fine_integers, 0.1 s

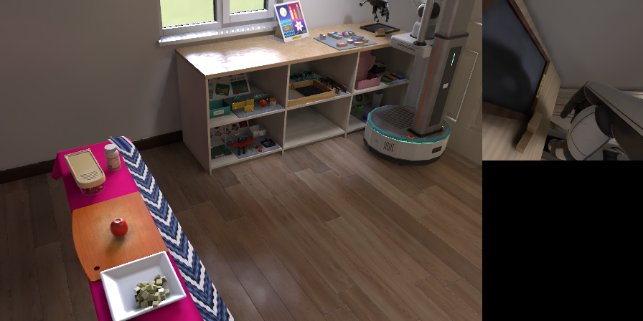R 543 -69 123, -66 27 -70, -38 -93 0, 33, tips 21 29 177, 22 104 178, 9 62 106, -14 57 94, -30 55 84. Base. Camera -2009 2561 1005, 74 -39 -54, -46 -89 1
54279,-6945,12287,-27105,5314,11463,3309,2147,2860,17676,2172,10431,17817,888,6167,10582,-1409,5697,9412,-2978,5539,8441,0,0,0

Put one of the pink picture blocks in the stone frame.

54256,-6960,10110,-27106,5319,11460,3317,2154,2828,17674,2071,10404,17824,878,6225,10551,-1421,5706,9351,-3004,5545,8441,4,2,4
